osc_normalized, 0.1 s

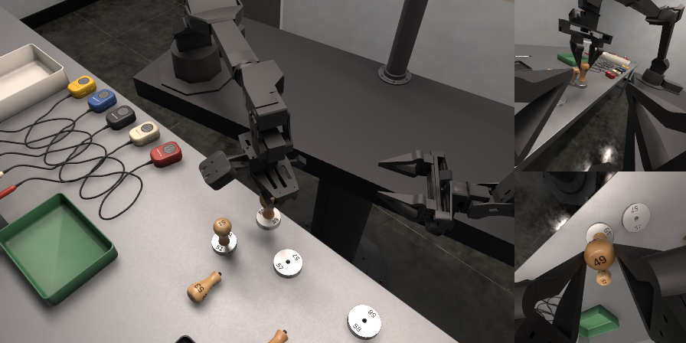R 392 -42 131, -1 0 -100, 55 84 -1, 33. L 284 130 177, 35 -94 1, -94 -35 1, 66. Camera 796 194 756, -54 -35 -76, -53 85 -1

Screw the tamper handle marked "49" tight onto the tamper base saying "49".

[-0.005, -0.022, 0.035, 0.002, 0.002, 0.302, 0.30, 0.000, 0.000, 0.000, 0.000, 0.000, 0.000, -0.99]
